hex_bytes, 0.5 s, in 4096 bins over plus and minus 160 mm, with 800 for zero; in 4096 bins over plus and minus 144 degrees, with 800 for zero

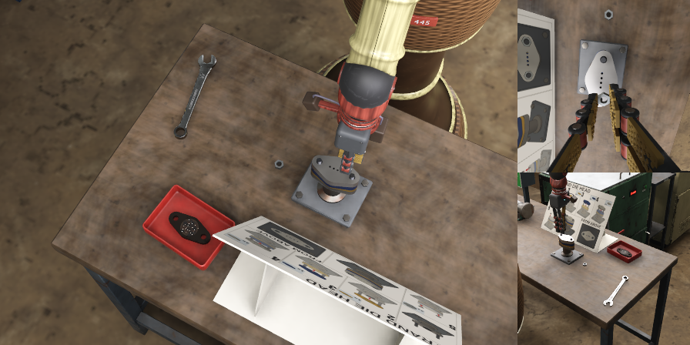R 136 1199 574, -1 100 1, 34 -1 94, 16. Camera 1356, -2 91 42, 100 2 0

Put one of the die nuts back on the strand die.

78F7B587E8038027D8F0F
